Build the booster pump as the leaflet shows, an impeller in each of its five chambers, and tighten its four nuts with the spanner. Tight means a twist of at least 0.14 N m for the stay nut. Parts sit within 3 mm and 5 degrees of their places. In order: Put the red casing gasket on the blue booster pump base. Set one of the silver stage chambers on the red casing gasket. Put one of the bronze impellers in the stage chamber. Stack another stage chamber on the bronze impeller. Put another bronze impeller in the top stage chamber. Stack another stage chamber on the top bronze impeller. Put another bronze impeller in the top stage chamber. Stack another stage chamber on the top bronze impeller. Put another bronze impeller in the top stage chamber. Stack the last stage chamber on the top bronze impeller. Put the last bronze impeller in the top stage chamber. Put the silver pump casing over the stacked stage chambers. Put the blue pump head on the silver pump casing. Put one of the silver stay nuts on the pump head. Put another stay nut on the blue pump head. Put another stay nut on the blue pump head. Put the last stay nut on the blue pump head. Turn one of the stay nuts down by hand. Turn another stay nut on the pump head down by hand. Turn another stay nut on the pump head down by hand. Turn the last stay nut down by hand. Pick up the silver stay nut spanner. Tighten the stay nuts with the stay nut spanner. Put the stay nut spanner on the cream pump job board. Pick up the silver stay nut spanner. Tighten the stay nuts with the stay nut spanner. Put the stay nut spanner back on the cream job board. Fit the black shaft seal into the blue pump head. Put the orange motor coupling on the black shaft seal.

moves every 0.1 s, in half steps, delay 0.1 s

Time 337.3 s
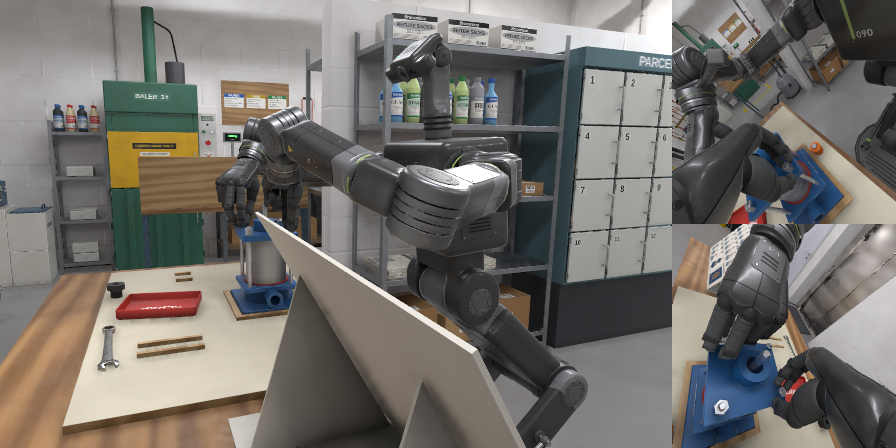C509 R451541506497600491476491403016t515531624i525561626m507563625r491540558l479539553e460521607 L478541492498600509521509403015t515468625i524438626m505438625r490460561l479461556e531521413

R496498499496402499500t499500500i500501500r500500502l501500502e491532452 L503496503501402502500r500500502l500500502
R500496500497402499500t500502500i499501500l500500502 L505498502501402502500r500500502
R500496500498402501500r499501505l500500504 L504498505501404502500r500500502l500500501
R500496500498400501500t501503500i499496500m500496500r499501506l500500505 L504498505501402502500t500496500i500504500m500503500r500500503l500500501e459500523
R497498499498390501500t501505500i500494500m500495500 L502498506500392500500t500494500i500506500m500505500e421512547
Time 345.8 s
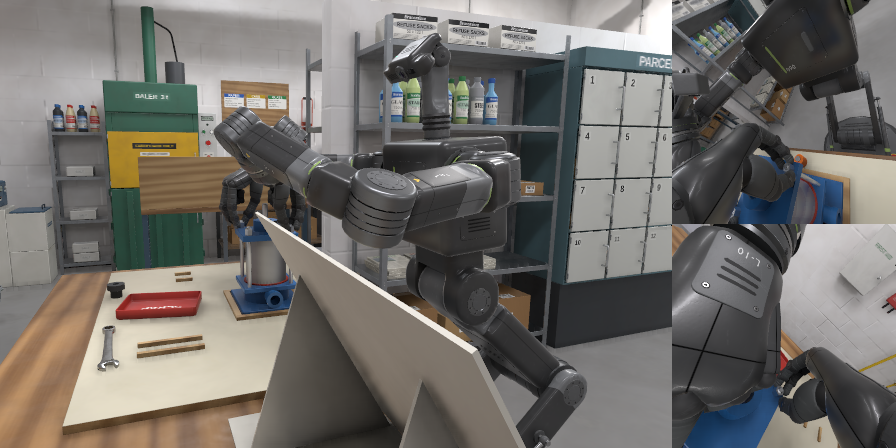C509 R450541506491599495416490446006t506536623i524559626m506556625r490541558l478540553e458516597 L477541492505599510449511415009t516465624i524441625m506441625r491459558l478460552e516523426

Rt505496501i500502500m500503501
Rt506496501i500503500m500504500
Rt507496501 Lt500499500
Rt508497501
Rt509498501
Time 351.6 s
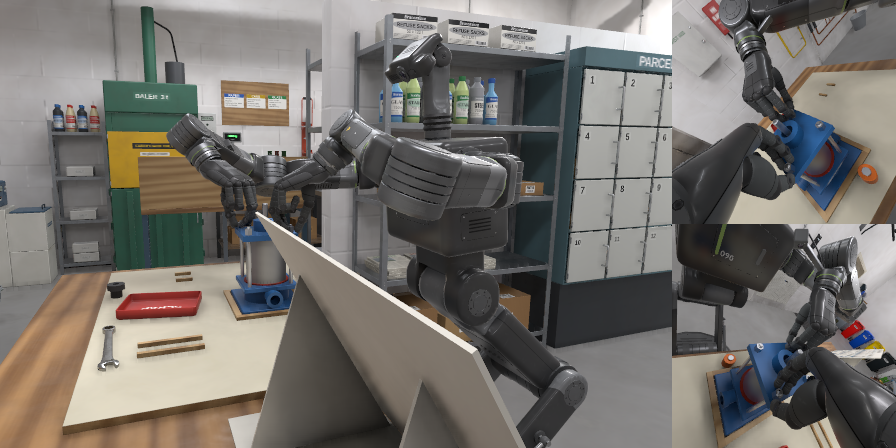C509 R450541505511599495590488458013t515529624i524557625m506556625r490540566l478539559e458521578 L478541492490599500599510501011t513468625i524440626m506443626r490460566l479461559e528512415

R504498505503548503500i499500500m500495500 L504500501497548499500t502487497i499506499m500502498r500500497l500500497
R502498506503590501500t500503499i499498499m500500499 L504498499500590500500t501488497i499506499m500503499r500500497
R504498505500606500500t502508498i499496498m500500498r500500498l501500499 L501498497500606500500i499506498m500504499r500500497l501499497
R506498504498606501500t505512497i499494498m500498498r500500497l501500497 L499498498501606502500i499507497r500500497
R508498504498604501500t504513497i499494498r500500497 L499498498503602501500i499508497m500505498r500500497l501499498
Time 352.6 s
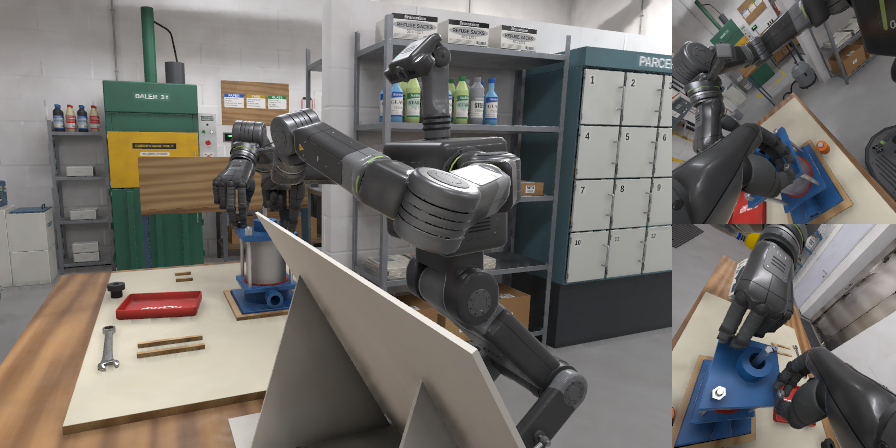C509 R450541505498600491477490403005t510533623i524553625m506553625r490540561l479540555e460518608 L478541492498600509522510403005t516462624i524441625m506444624r490459558l479460553e534522411

R511496496498610501500t508508498i498494498m500493497r500501497l500501498e486510437 L502498499500610500500t498493497i498506498m500502499r500499498l500499499
R511496494498610501500t508505500i499496499m500495498e485488421 L502498499500608500500t498495499i499504499m500501500r500499499
R511496494499574503500t505501500i500499499m500499499r500500501l500500501 L503498501500572500500t499498500i500502500
Rt503498501i500501500m500501500 L506498498t499500500i501500500m500499500r500501501l500501501
Rt505497501i500502500m500502500 Lt499501500i500499500m500498500
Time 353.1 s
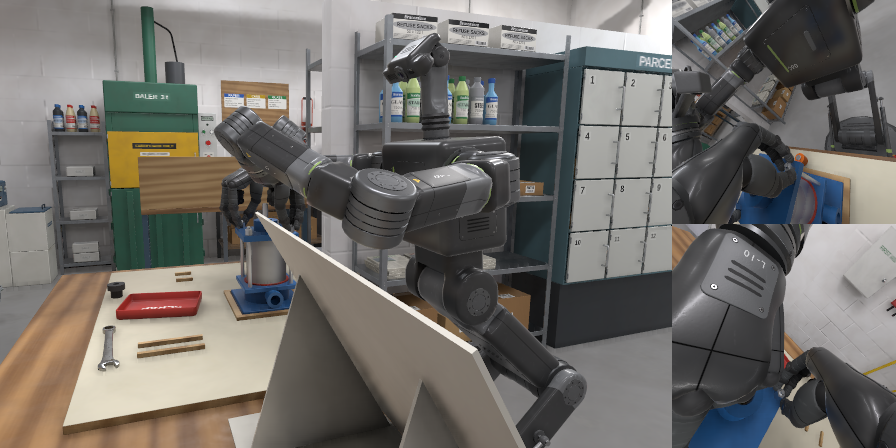C509 R450542505492599494417490445002t503536622i524553625m506553625r490540559l478540553e458517597 L477541492506599509449511414006t518463625i524440626m506444624r490458557l478459551e517523426

R509496495500498500500t505496501i500502500m500502500 L508500497498498501500t499501499i500498499m500497499
R507496495t505496501i500502500m500502500 L503500497t500502499m500498499
Li500498500m500498500
R504496494498500501500t506498501i499501500 Li500499500
Rm500500499
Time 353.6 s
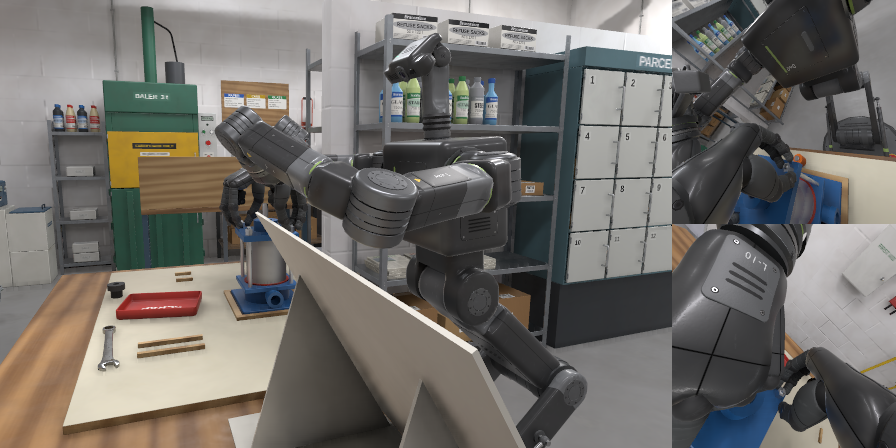C509 R451541506492600495417490445012t504530622i524557625m506557625r490540560l478540554e458517596 L478541492506599509449510414013t517466624i525438625m506440625r490459558l478460552e516523426

Rt507500501 Lm501500500
Rt508500500
R505496496498476501500 L504498499500476500500
R506496498498434501500t509501500 L506498500501434502500
R506496500498402501500t509502501m500499500e515518571 L506498500501400502500e576500428
R504496501498392501500 L508496499501392502500
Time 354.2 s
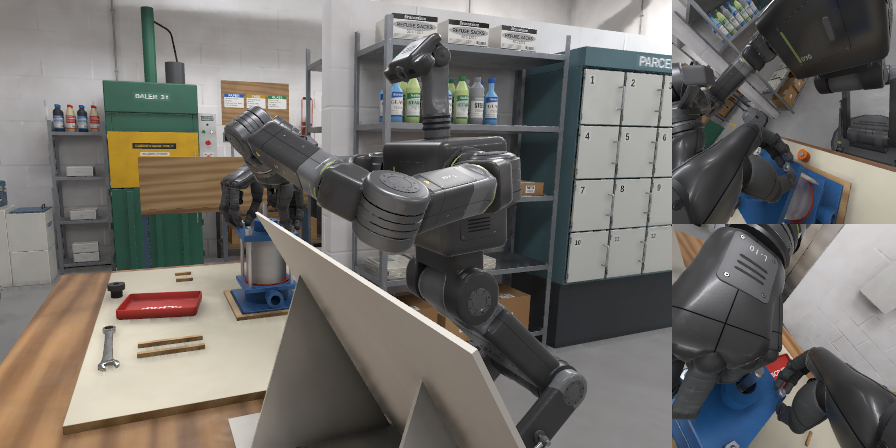C509 R451541506494600493435491425015t509528623i524557625m506558625r490540560l478540554e459519600 L478541492503600509474510404013t517466624i525438625m507439625r490459558l478460552e520524423

R501496502498394501500t505504500 L506496500502394499500
R498496501497398499500t502504500m500497499 L506496500503396501500e572466451
R496496501497402499500t497502500 L505498502503400501500m499501499
R498496501498402501500t502501501i500498500m501501500r500500506l501499506 L505498502501402502500t498499501i499503501m499503501r500500509l501501507
R499498503498402501500t502503501i500496500 L504498505501402502500t498497501i499504500m500503501
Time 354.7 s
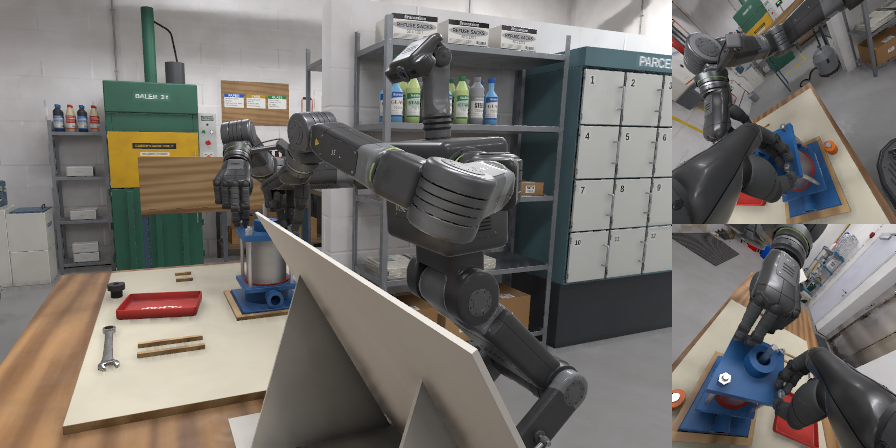C509 R451541505502600490515490402010t512531623i524557625m506557625r490540560l478540554e460523605 L478541492495600508557510418013t517466624i525438625m506440624r490459558l478460553e538518409

R500498500500402500500 L504496505501404502500i499505500m500503501
R500498500500422500500i500496500l500500501 L502496506503422501500t500495500i500507500m500499500
R502498499500458500500i500499500m500499500 L501496504t502495498i500503499m500502499
R503500501501508502500t499508498i499498499m500497499r500500499l500500498 L503498501500506500500t504490497i499504498m500504498r500500498l500500499
R503500503501554502500t499512496i498496498m499495498r500500497l501500497 L502498499497554499500t505486495i498505497m500506497r500500497l500500497
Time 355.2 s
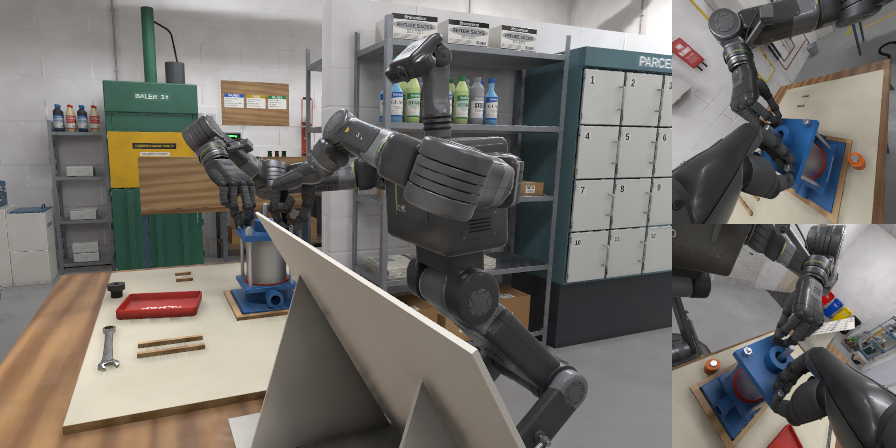C509 R451541505508599492566489426010t516532625i524555626m507558625r490540566l479539560e458525589 L478541492490599504592511463009t511466625i525442626m506442625r490459566l479461559e537511410

R503500503501584502500t499509497i499497499m500498499 L500498500500584500500l501500497
R505500502500596500500r500500497l501500497 L500498500502596499500m500505498r500500497
R506498500498598501500t501508498i499497499m500497499r500500497 L500496500503596501500i499507498r500500497l501499497
R506498500498596501500t502509497m499495498l500500497 L500496500500598500500t501490497m500503500
R506498500498600501500i499497499r500500497 L501496502500602500500t500490497i498509497m500501500r500500497
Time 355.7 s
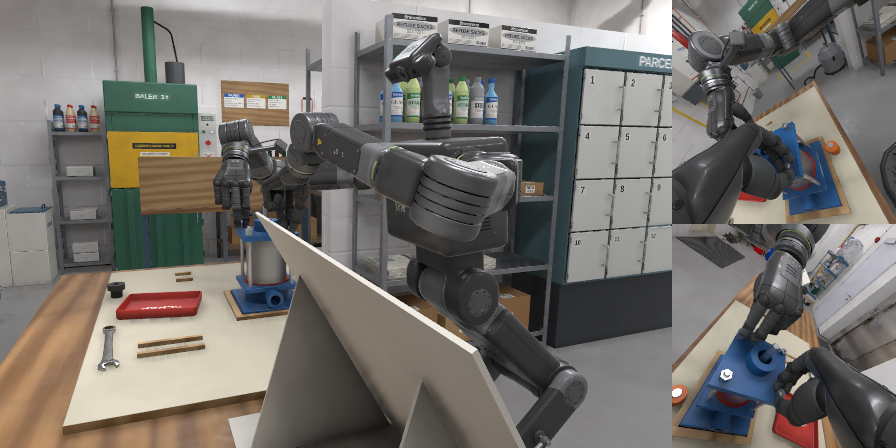C509 R451541506500600490502490401006t513534624i523553625m506557625r490540561l479539555e460525604 L478541492495599509547510412004t515462624i524440626m506446624r490459562l479460555e539517409

R506498500500602500500t505510497l500501498e497480492 L503498501500606500500r500500497l500500498
R506498498500608500500t506509498m500497499r500501497l500501498 L503498501500610500500
R505498496500614500500t507510498m500496498 L503498501500614500500t498491498r499499497l500500498
R505496496498596501500t509508499i499498499m500496498r500500499 L503498501499596498500t498496499i499505499r500500499l500499500
R505496496498554501500t510503500i500501499m500499499r500500502l500500502 Lt499500500i500499500m500498501r500500501l500500501
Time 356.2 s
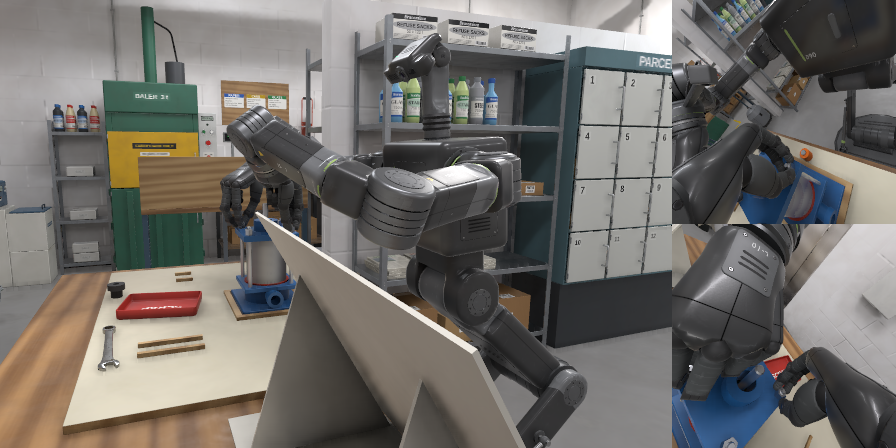C509 R451541506492599494425490435005t505536622i524554625m506557625r491541558l479540552e459519601 L477541492504599510461511408003t516462624i524440626m506449623r490459558l479460552e522523421

R508496497t509498502i500506500m501504501r500499506l500499505 Lt500501500i500499500m500496502
R508496497502500499500t509495502i500507500m501506501 L508500497498500501500t501502500i500498500m500495502
Rt510495502i500506500 Lt501502500i500498500m501494502
Rt512496501r500500502l500500502 Lt501502500i500497500m501493502
Rt515497501i500501500r500500502 Lt501503499m501492502
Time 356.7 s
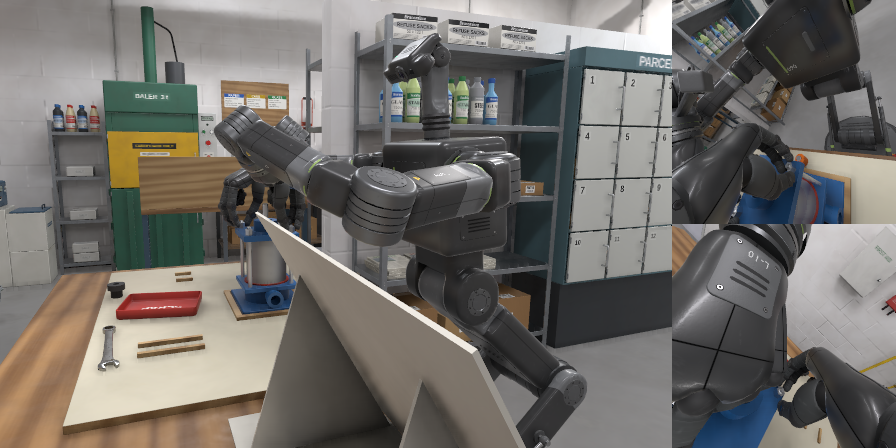C509 R451541506491599494417489445015t506532623i524562625m507562625r491540563l479539557e458517596 L477541492505599510449511415008t515465624i524438626m506448622r490459559l479460553e516522426

R506498494t516499501l500500502 Lt500501499m501491502
Rt517500501i500499500 Lm500492502
Rt518500501r499501501 Lm500497501r500500501l500500501
Rt519501500 L503498497500498500500t500501501i500501500r500500502l500500503
R511500490499474498500t520501500 L505498496500474500500i500502499l500500503
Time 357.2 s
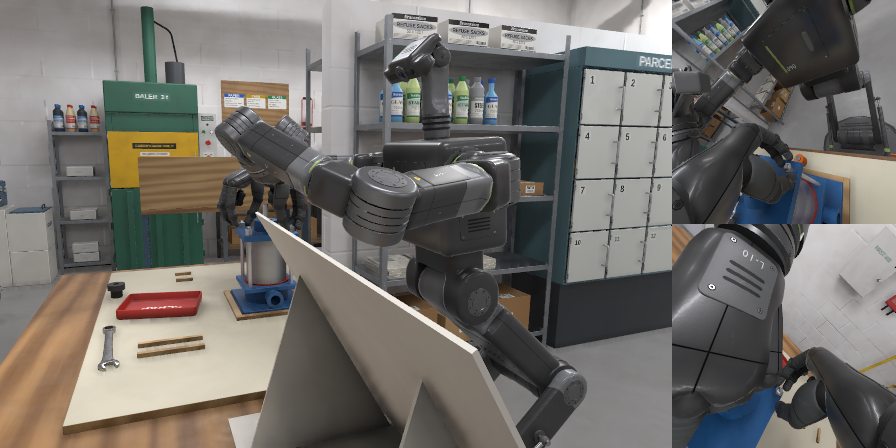C509 R450541506490599495417489445017t508530624i524562625m507562625r490540566l478539559e458517596 L477541492505599509449510414015t515466623i524436626m506438625r490459560l479460554e517523426

R513500489499430496500t521502500 L507498495500430500500t500502501r500500502l500500503e553500447
R512500492499398496500t522503500e513518567 L509500495500398500500r500500502e581494424
R510500492499388498500t521505499e512516553 L509498495501390502500l500500502
R506500494497392499500 L508498497501392502500r500500502
R504500494497396497500t515507498 L506496500501396502500r500500502e567466457
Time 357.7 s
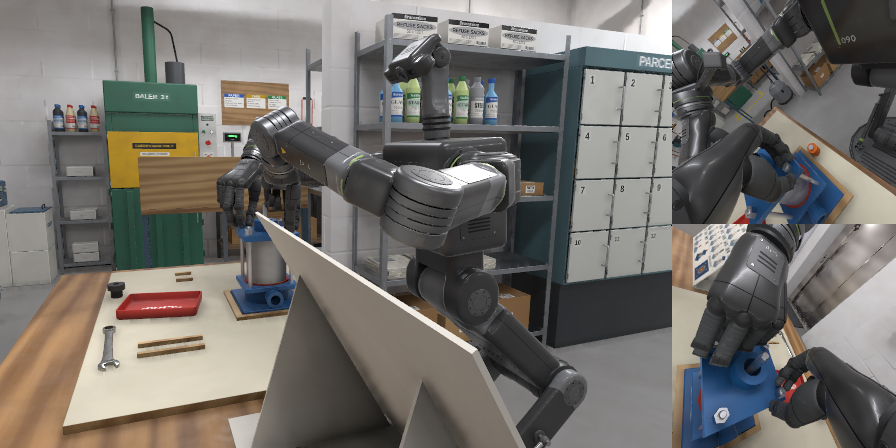C509 R451541506495600492467491406020t519527625i524562625m507562625r490540566l478539559e460520606 L478541492499600509511509401015t515468625i524438625m507438625r490459563l478460558e529521414

R501500496497400497500t511508498 L504498501503400501500l501500501
R501500496497400497500t496504499i500496500m500496500e490534442 L505496502503402501500t500495500i500504500m500504500r500500502l501501501
R499500498497402497500t488502500m500495500 L505498502501404502500t500494500m500505500
R499498498499402498500t486499500i500495500 L504498505501404502500i500505500m500502500e479478514
R500498500497426499500i500495500m500495500 L501496504501426502500t500495500i499500500m500499500e466502518
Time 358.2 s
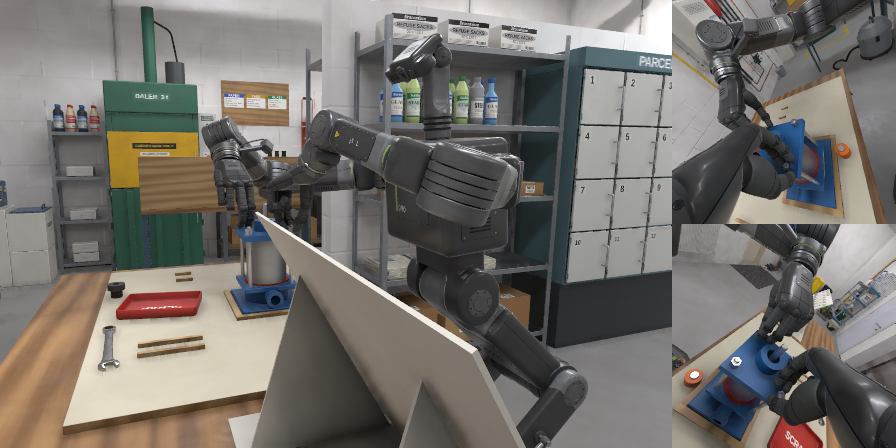C509 R451541505505600491547490412012t521532624i524559625m507558625r490540566l478539559e459526597 L479541492492600505581510442009t515464625i524440626m507440626r491460566l479461559e540513408

Ri500495500m500495500 Lt502496499i499502499m500502499
R501498502499510498500i500495500m500495500 L500498500500512500500t503491497i499504498m500505498r499500499l500500499e507502495
R504498501500556500500t498502500i500499500m499500500 L502498499499558498500t504487496i499507498m499507498r499500497l500500497e530498483
R505498502500586500500t499507499i499499499m499499499r500500499 L502498499500586500500t504486495i499507498m499505498r500500497l501500497
R505498502498596501500t500512497i499497498m499497498r500500497l501500497 L500498500502596499500i498508498r500500497
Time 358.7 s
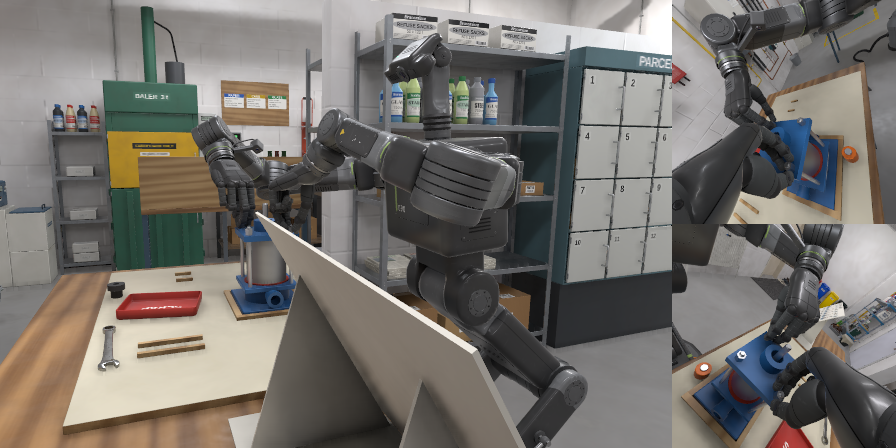C509 R451541505504600492548490413009t515529625i524553625m506554625r490540566l478539559e458525593 L479541492492600505581509443006t513463624i524439626m506444624r490460564l479461558e539513409

R507498502497596499500t501513496i499496498m500495497 L500498500503598501500t502490497i498508498m500503499r500500497l501499497
R506498500499596498500t502510497m500494497r500500497 L498496501503598501500
R508498499499600498500t503511497i499497499m500492496r500500497l501501497e502482518 L501496502500602500500t499491497i498509497r500500497
R508498499500604500500t505511498m499491496e497482491 L503498501500604500500i498511496r500499497l500500498
R510498499500610500500t508511498r500500497 L503498501500610500500
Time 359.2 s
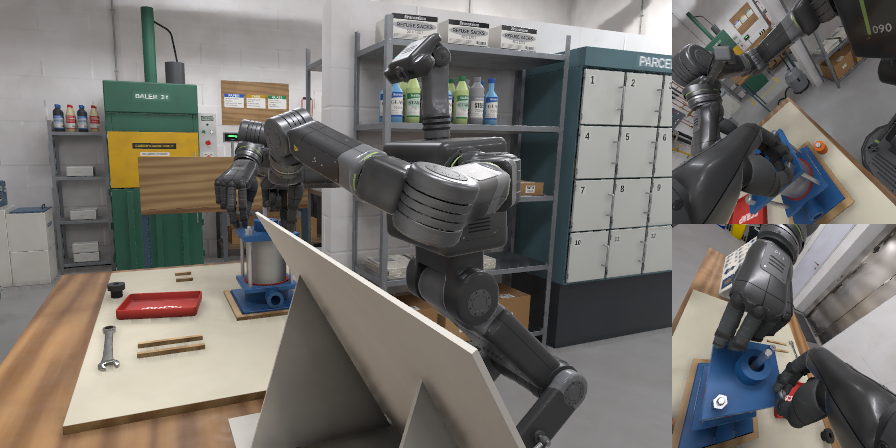C509 R451541505497600491468490406005t510533624i523550624m506556625r490540562l479540555e460522607 L478541491499599510513510401002t515461624i524439626m506448623r490460560l479460554e534520412

R509498497500614500500t507511497m499493497l500500498 L504498501500614500500i499511497m501497502
R507498495498590501500t509509498i499500500m500494497l500500499 L505498502500592500500t499496499i499505499m500498501
R506498498500548500500t511504500i501506501m500498498r500500502l501500502 Lt499500500i499499500m500498501r500501501l500500501
Rt511499502i501511502m500503499l501498503 Lt500501500i499498500m500496501
R508498499502500499500t511498502i501510501m500505499r500501505l500499505 L508500499496498501500t500501500i500497500m500495502
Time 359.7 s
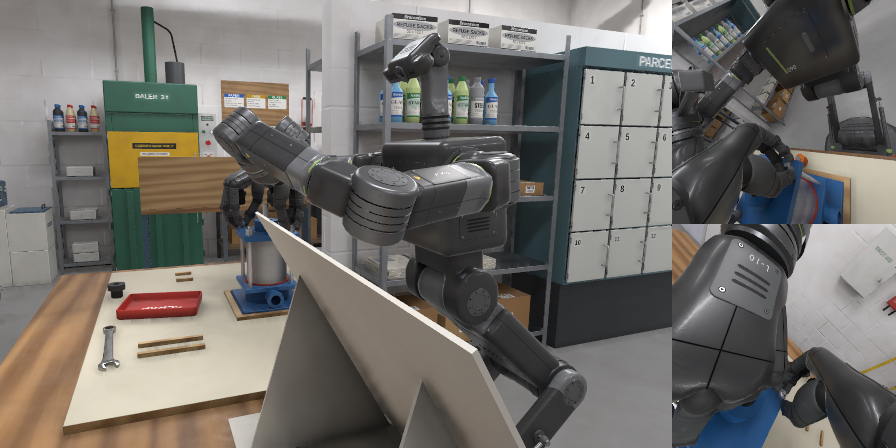C509 R451541505491599494417489445006t503535622i523554625m506558626r490540561l479540555e458518596 L477541492506599510449512415002t515462624i524438626m505452621r490460559l479460553e517522426

Rt511496502i500508501m500505500r500500504l500500504 Lt500501499i500497500m500494502
Rt513497502i500504500r500501503 Lt500501499i500496500m500492502
Rt515498501i500501500m500501500r500500502 Lt500501499i500498500m500491503
Rt517499501 Lm500491503
Rt519500501m500499500 Li500501500m501492504
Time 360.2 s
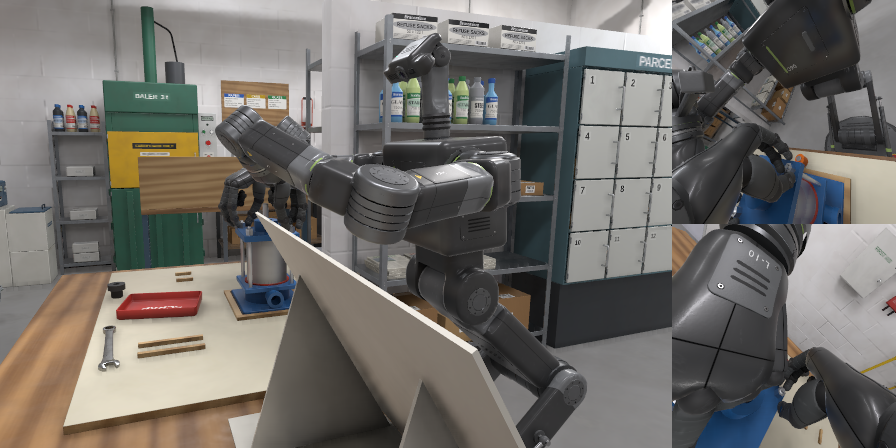C509 R451541506490599494417489445017t505531623i524563625m506563625r490540566l479539559e458518596 L478541492505599510450511414011t515466624i524434626m505447621r490460559l478460554e517522426

R507496491t520500501 L504498494e499492498
R509484490t521501500 L502482495m500501500e498484501
R510466492t522501500 L504466494500496500500m500503499e496478501
R511438502497496497500t523503500 L507446491499486498500t500501501i500501500m500501500r500500502l501500502e501470497
R505424526498494494500t499502500 L512436481496476495500t500502501i500502500m500498501r500500503l501501503e516464484
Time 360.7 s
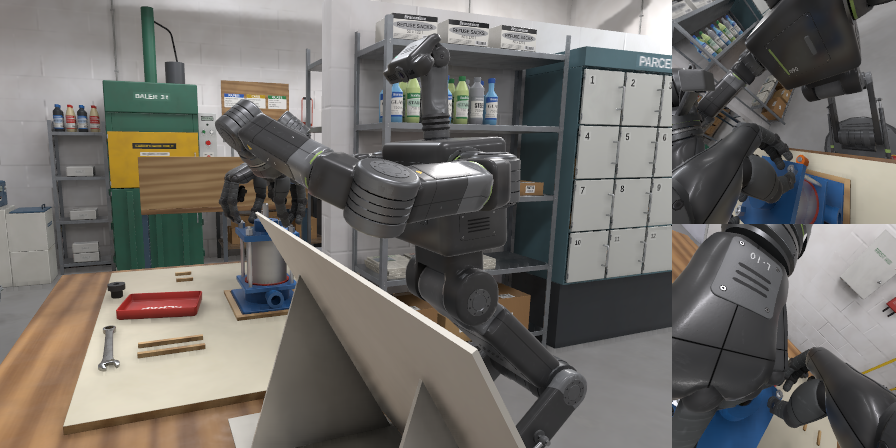C509 R452537505491599494418489444017t525530624i524562625m506562625r490540566l479539559e458516595 L478537491505599509451511413013t515466624i524435626m506442623r490460559l478460554e517519425

R499414558495492491500t489501500 L516432473494466494500i500502499m500497501r500500503
R499418581492488488500t488500500 L520438467494462494500m500497501l500501502
R501426597491486486500t493500500 L522444460495458493500r500500502l500500502
R503434605491484486500 L524452455497458492500r500500502l500500502
R505442609491484486500e541498602 L526458453497458491500r500500502
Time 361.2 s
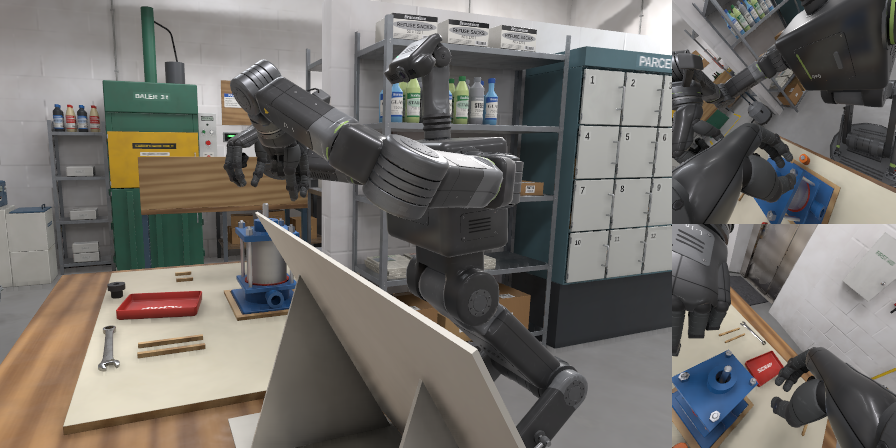C509 R452519521500599488422492438015t516532624i524562625m506562625r490540566l479539559e461511609 L482522484508599507480509402015t515468625i524437625m506439625r490460563l479461558e524511419

R503448611491482486500 L526464453497458491500i500501500r500500502l500500501
R502454612490482484500 L524466455497458491500l500500501
R500460614492482484500 L524470453497460491500
R500466614492484484500 L522472454499460492500
R501468616492484484500 L524474453499458492500e558484473
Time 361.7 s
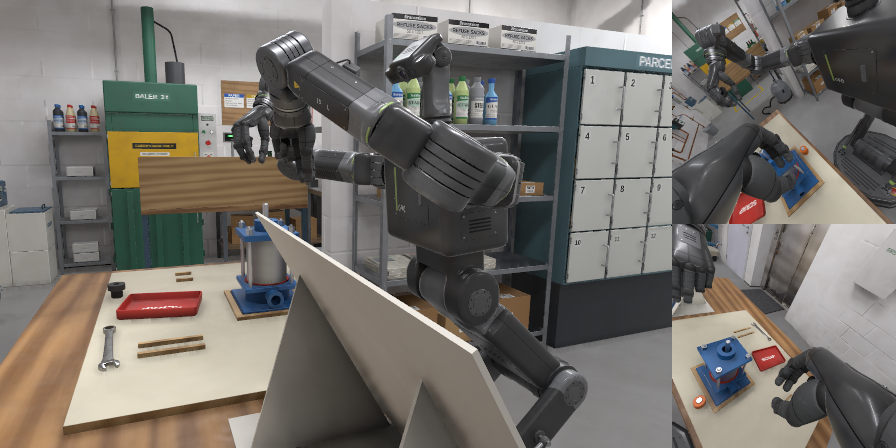C509 R453507548514597481431496427015t516532624i524562625m506562625r490540566l479539559e472512632 L488514472513599508515506401015t515468625i524438625m506439625r490460565l479461559e537508410

R504474618495484485500 L524474453501458491500
R505476615495484487500 L526476453501460491500
R504486607496486489500 L525480451501460491500
R503490592497490491500 L525480451501458491500
R501494570499494492500 L527480450503458490500
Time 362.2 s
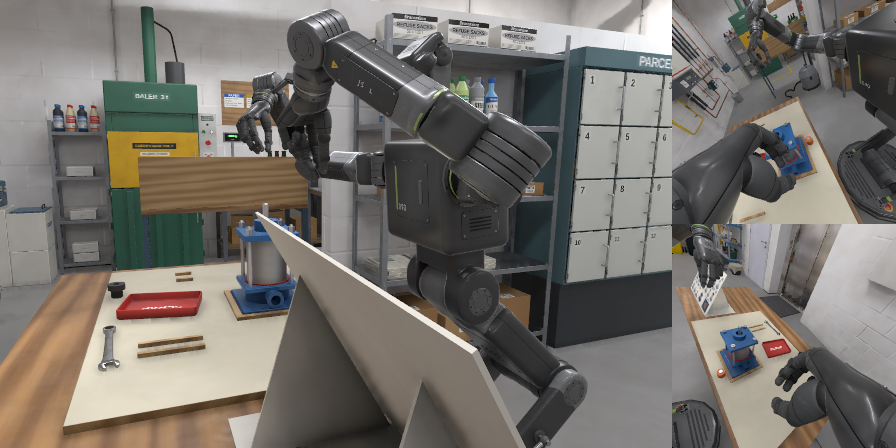C509 R454502576527594478441498420015t516532624i524562625m506562625r490540566l479539559e485514647 L493509461516598514549505413014t515468625i524438625m506439625r490460566l479461559e551505404

R503496544501496496500 L526480448503458490500
R501498521 L527482446504460492500
R502498506 L527484446504460492500
L529484445504460492500
L530484441506458492500
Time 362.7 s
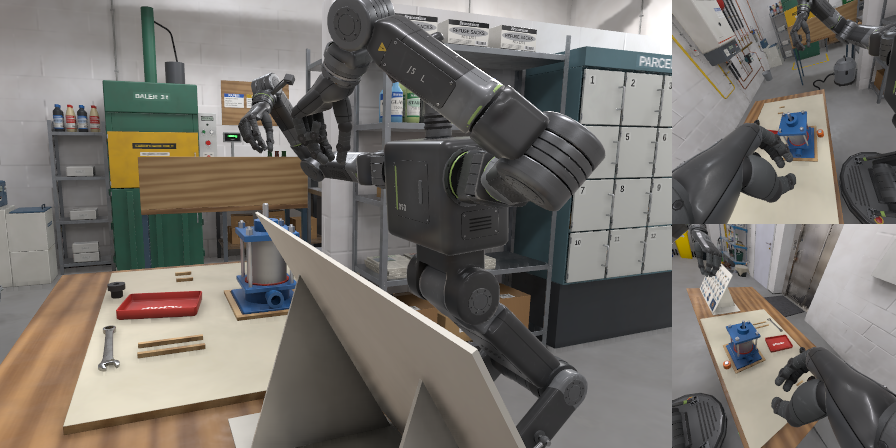C509 R454502584531593478443500418015t516532624i524562625m506562625r490540566l479539559e489515651 L500505449517596524576503435014t515468625i524438625m506439625r490460566l479461559e566506400

L533486437506458494500
L534488435506460494500
L534490435505462496500
L532492440505468496500
L526496453503476497500
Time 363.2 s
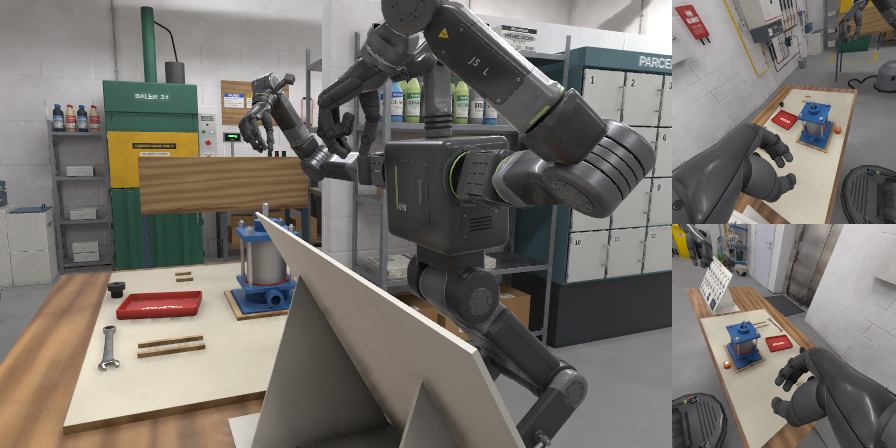C509 R454502584531593479443500418015t516532624i524562625m506562625r490540566l479539559e489515651 L507502434512594533594501465014t515468625i524438625m506439625r490460566l479461559e580508399

L518498466503484497500
L509498482
hold
hold
hold
hold
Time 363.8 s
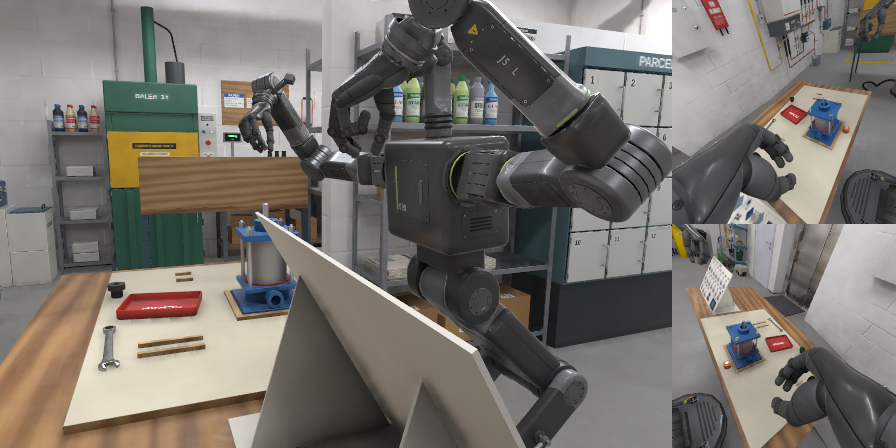C509 R454502584531593479442500418015t516532624i524562625m506562625r490540566l479539559e489515651 L510501428510593536597500474014t515468625i524438625m506439625r490460566l479461559e586509400

hold
R498500501 L498500501
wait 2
R500498500
hold
L500498500
B500502500
B501507502
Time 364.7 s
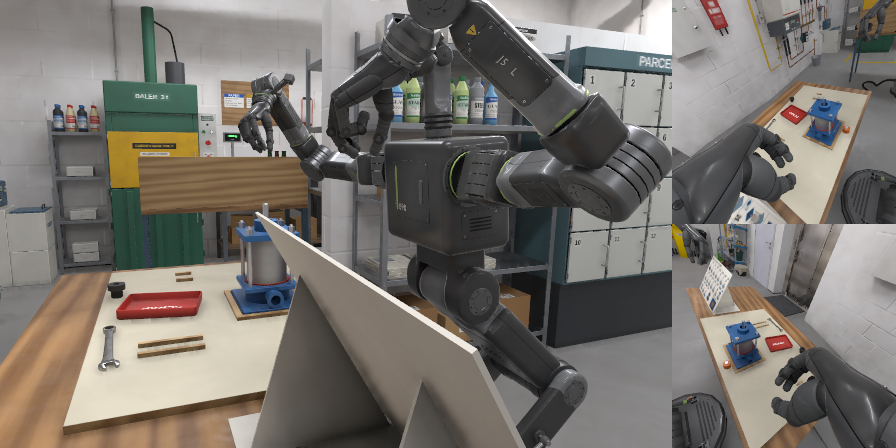C509 R454502584531593479443500418015t516532624i524562625m506562625r490540566l479539559e489515651 L510502428510593536596500474014t515468625i524438625m506439625r490460566l479461559e585509400

B501514503
B502521505
B502528506
B503535508
L501500497 B504540509
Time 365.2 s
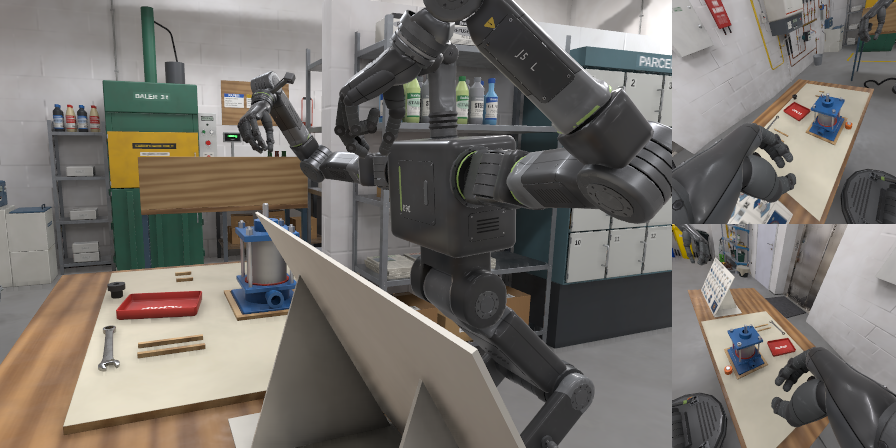C509 R455502575531593479444500417015t516532624i524562625m506562625r490540566l479539559e490515641 L514501419509593536597500475014t515468625i524438625m506439625r490460566l479461559e590509392

B504546510
B504551511
B504555512
B505560513
B505563514
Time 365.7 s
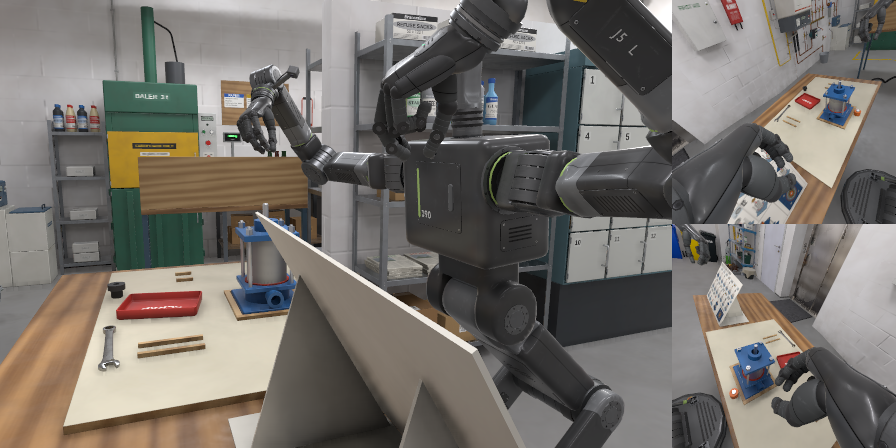C509 R461502546532593480447500415015t516532624i524562625m506562625r490540566l479539559e493515614 L525501393508593537598500479014t515468625i524438625m506439625r490460566l479461559e602509368

B505566515
B505567515
B506569515
B506570515
B506569515
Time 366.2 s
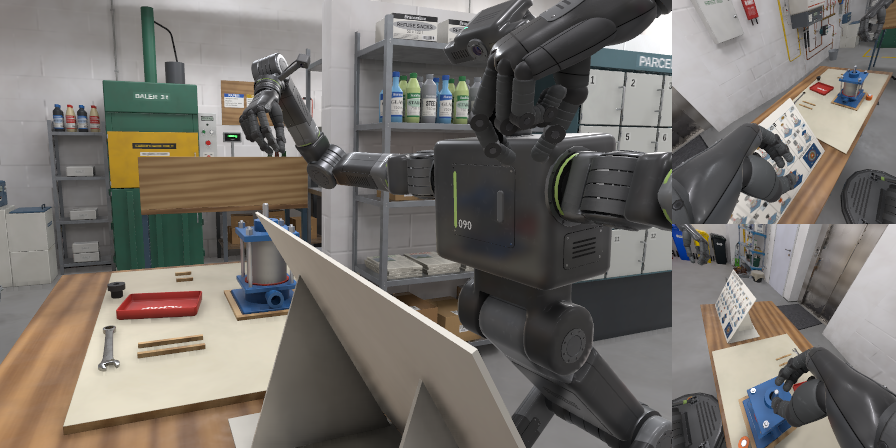C509 R470502506533593482452500413015t516532624i524562625m506562625r490540566l479539559e498515576 L543501357506593537599500484014t515468625i524438625m506439625r490460566l479461559e621509336

B505568515
B505565515
B505562514
B505559513
B505557512
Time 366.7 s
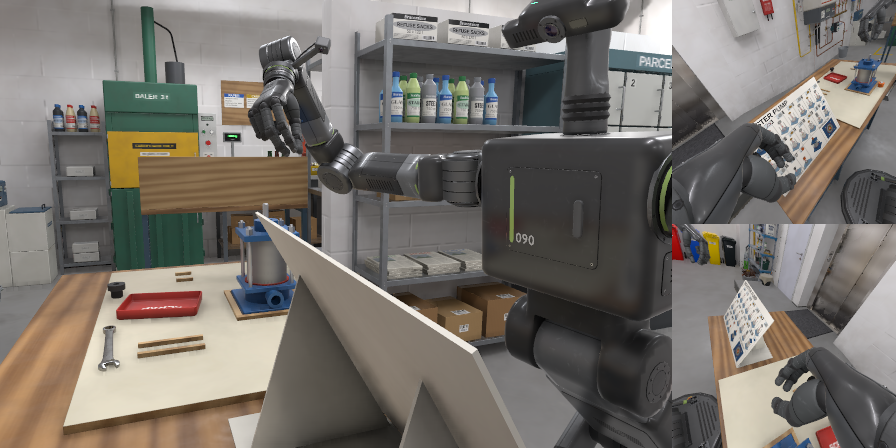C509 R483502462534593484457500410015t516532624i524562625m506562625r490540566l479539559e508515530 L565501318504593537600500490014t515468625i524438625m506439625r490460566l479461559e645509300

B504552511
B504547510
B503541509
B503535508
B502529507
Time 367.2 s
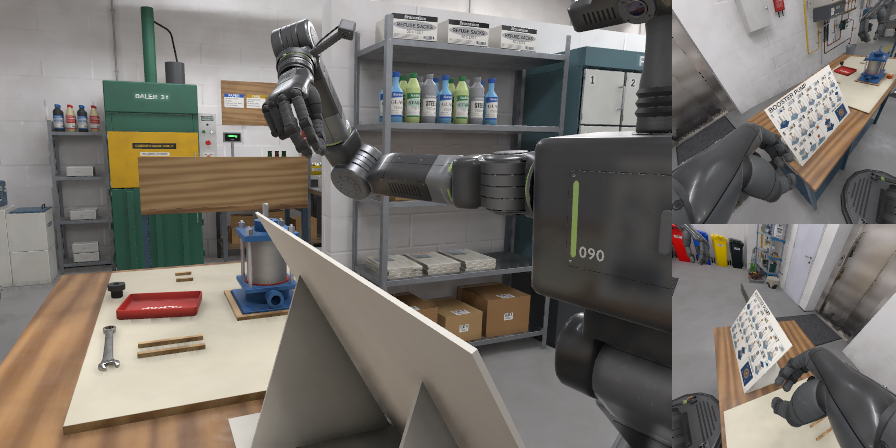C509 R493502436534593486460500408015t516532624i524562625m506562625r490540566l479539559e514515509 L579502294502593538600500494014t515468625i524438625m506439625r490460566l479461559e658509283

B502522505
B501515503
B501508502
hold
hold
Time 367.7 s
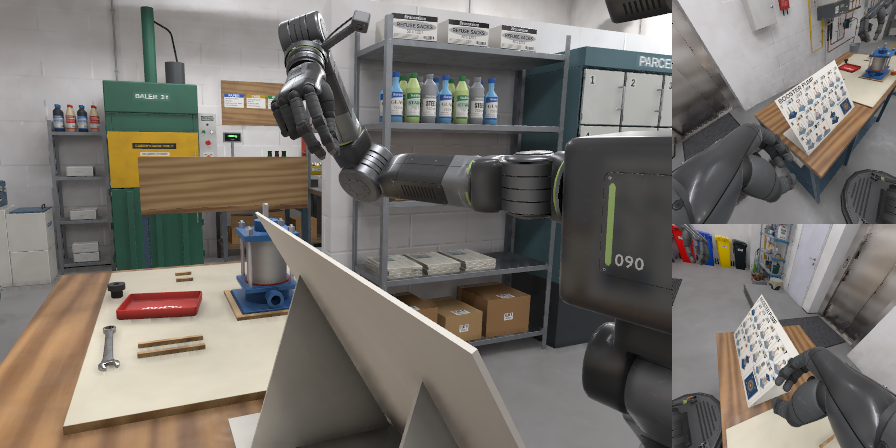C509 R497502424534593486462500408015t516532624i524562625m506562625r490540566l479539559e517515498 L586502285502593538600500495014t515468625i524438625m506439625r490460566l479461559e665509274

hold
hold
hold
hold
Rt499495501i500506502m500497498
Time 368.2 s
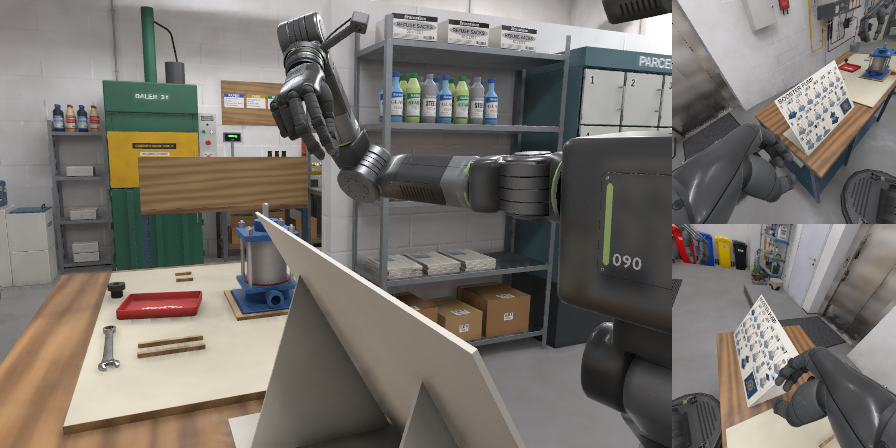C509 R497502425534593486462500408015t516532624i524562625m506562625r490540566l479539559e517515498 L586501285502593538600500495014t515468625i524438625m506439625r490460566l479461559e665509274

Rt499482503i498521503m499486485
Rt499467501i497533501m499480466
Rt500463498i494534497m500488459
Rt501472496i495524495m501497468
Ri495512497m501501483
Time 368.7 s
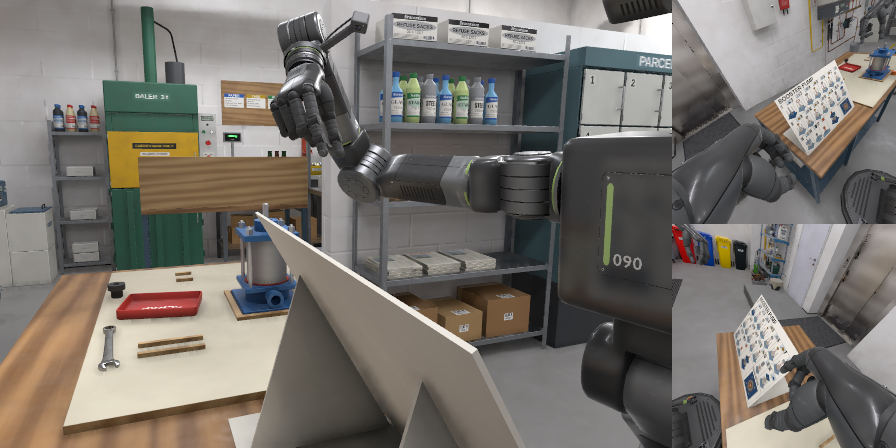C509 R497502425534593486462500408051t514503626i521594627m505543593r490540566l479539559e517515498 L586501285502593538600500495014t515468625i524438625m506439625r490460566l479461559e665509274

Rm501500492
Ri498501500
R498500501t500502501i499497501
R488500502500502500500t500508501i499493501
R472504506501504502500t500511501i500488501
